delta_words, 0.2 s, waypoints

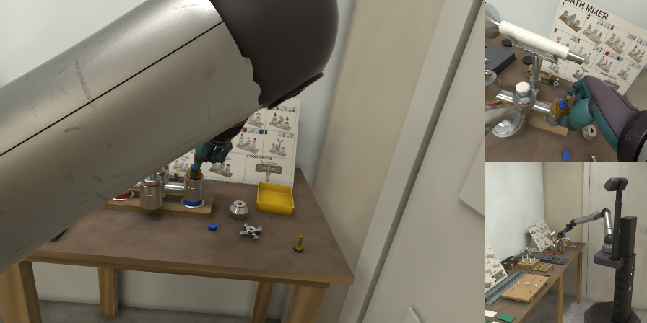R -78 292 663, -31 95 6, 8 -4 100, 25, tips 15 19 124, 16 74 125, 7 44 69, -10 40 60, -22 40 55. Base. Camera 407, 4 36 93, 99 -12 0

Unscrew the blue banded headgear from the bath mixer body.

R up 1 near 1 cw 20t500499500i500500500m499499505r500500504l501499503 B500500500
